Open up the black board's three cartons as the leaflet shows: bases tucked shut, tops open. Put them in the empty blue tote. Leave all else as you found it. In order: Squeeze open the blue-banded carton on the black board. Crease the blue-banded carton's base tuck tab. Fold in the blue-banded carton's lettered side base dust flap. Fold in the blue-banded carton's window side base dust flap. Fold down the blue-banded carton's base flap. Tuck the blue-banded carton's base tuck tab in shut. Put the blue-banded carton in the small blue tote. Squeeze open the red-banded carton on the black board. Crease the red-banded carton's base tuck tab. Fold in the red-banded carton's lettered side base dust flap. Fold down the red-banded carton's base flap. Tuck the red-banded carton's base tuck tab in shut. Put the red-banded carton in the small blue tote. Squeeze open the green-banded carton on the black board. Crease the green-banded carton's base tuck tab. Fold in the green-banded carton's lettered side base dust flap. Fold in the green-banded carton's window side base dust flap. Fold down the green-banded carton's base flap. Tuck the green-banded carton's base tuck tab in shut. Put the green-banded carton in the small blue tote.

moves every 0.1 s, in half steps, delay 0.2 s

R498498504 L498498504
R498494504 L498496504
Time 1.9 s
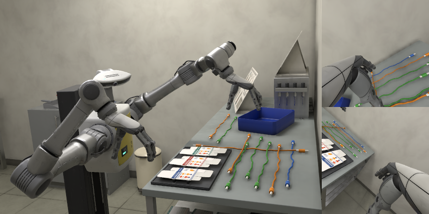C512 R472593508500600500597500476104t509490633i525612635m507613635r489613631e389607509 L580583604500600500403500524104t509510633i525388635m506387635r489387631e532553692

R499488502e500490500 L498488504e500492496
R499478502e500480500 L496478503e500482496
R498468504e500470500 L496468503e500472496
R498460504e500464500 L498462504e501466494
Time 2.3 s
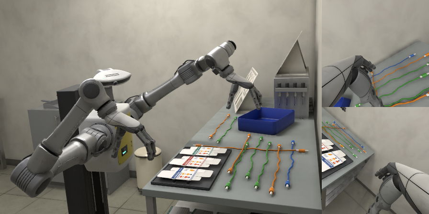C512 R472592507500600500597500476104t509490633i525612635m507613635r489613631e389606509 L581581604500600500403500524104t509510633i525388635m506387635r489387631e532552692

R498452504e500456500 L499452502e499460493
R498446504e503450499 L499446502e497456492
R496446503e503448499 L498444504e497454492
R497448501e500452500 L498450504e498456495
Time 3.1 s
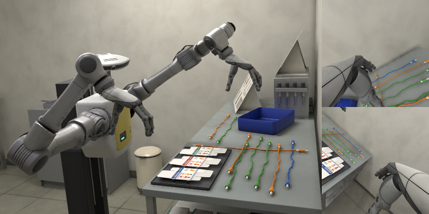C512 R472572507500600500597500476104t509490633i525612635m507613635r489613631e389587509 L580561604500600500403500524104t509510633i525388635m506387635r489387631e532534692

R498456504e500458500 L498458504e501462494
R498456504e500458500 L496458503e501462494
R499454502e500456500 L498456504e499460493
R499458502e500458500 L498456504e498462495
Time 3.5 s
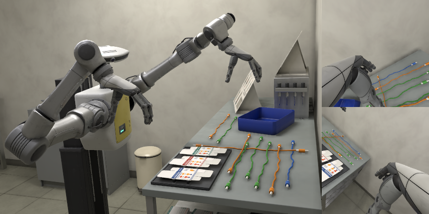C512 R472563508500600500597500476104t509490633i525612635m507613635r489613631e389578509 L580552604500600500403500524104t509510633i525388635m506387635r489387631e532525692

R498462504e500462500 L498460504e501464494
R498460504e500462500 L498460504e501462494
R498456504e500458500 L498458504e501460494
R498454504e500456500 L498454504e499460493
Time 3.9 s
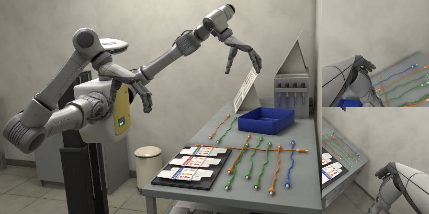C512 R472554507500600500597500476104t509490633i525612635m507613635r489613631e389569509 L580543604500600500403500524104t509510633i525388635m506387635r489387631e532516692

R498456504e500458500 L498458504e499462493
R498458504e500460500 L496458503e499462493
R498456504e500460500 L496456503e501462494
R496456503e500458500 L498456504e501460494
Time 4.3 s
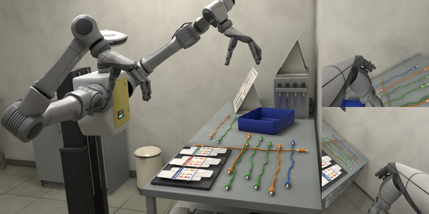C512 R472545508500600500597500476104t509490633i525612635m507613635r489613631e389560509 L580534604500600500403500524104t509510633i525388635m506387635r489387631e532507692

R496456503e500458500 L498458504e500460496
R498462504e497462501 L498462504e502462496
R498470504e497468501 L498472504e504468497
R498480504e497480501 L498482504e502482496
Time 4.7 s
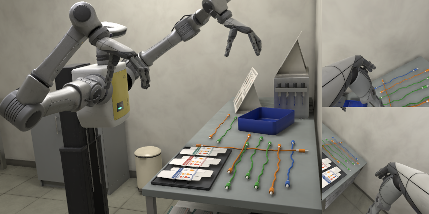C512 R472536507500600500597500476104t509490633i525612635m507613635r489613631e389551509 L580525604500600500403500524104t509510633i525388635m506387635r489387631e532497692

hold
hold
hold
hold
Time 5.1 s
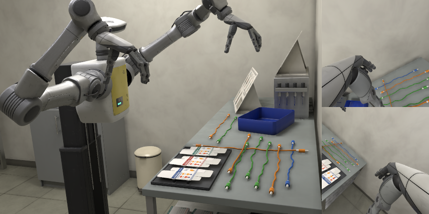C512 R472533508500600500597500476104t509490633i525612635m507613635r489613631e388547509 L581523604500600500403500524104t509510633i525388635m506387635r489387631e532493692

R498496504 B500500499
B498500490
B494500474
B491501461
B490501457
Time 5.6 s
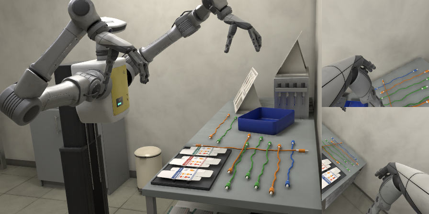C512 R471533507500600500597500475104t509490633i525612635m507613635r489613631e386547510 L580523602500600500403500525104t509510633i525388635m506387635r489387631e532493691

B492501464
B495500481
L510502507
hold
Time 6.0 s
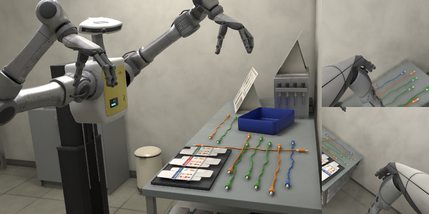C512 R447533503500600500593500464104t509490633i525612635m507613635r489613631e365547516 L566522585500600500407500536104t509510633i525388635m506387635r489387631e531492679

hold
hold
hold
hold
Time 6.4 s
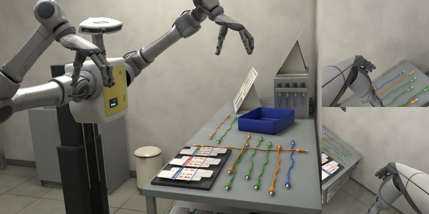C512 R448533503499600500593501463104t509490633i525612635m507613635r489613631e364546516 L568523584500600500407499537104t509510633i525388635m506387635r489387631e531493678

hold
hold
hold
hold
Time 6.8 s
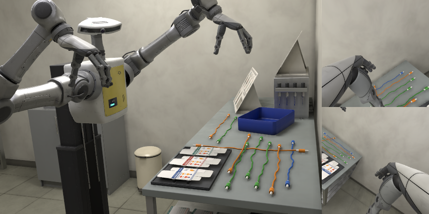C512 R446533503500600500593500463104t509490633i525612635m507613635r489613631e364547516 L566522584500600500407500537104t509510633i525388635m506387635r489387631e531493678

hold
Lr499517501
Lr499546491
Li501500500r500565460
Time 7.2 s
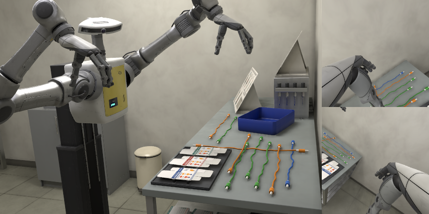C512 R447533503500600500593500463104t509490633i525612635m507613635r489613631e364547516 L567522584500600500407500537104t509510633i525388635m506387635r489387631e531493678

Lr501548443
Lr502520454
hold
Lr500500494
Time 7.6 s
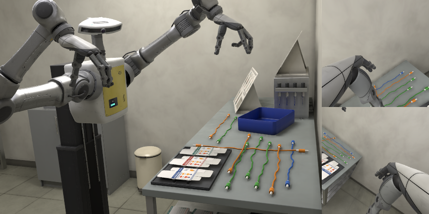C512 R447533503500600500593500463104t509490633i525612635m507613635r489613631e364547516 L567522584500600500407500537104t509510633i526388635m506387635r488455593e531493678

Lr500500498
L496498503
L495500497495500502500
L489502490488500505500
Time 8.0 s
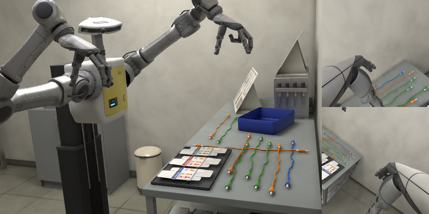C512 R447533503500600500593500463104t509490633i525612635m507613635r489613631e364547516 L567522584500600500407500537104t509510633i526388635m506387635r489457572e531493678

L483504484479502509500e511510510
L478506477473502513500e512510515
L471506473467500519500e516514517
L460502468460500524500e517518523
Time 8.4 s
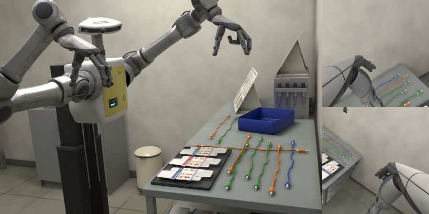C512 R447533503500600500593500463104t509490633i525612635m507613635r489613631e364547516 L564523580495599489407499537104t509510633i526388635m506387635r489457572e532494679

L452496466454498532500e521522529
L443488468449496541500e525528534
L435478473444494550500e526528541
L430468479442494560500e526530545
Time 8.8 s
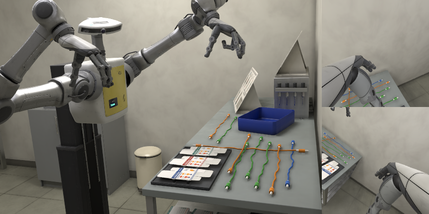C512 R447533503500600500593500463104t509490633i525612635m507613635r489613631e364547516 L554523571476589460408492537104t509510633i526388635m506387635r489457572e536496685

L429454490439492569500e527534548
L433442503439488581500e527538555
L441432518441488591500e527544557
L454422532443488604500e524546558
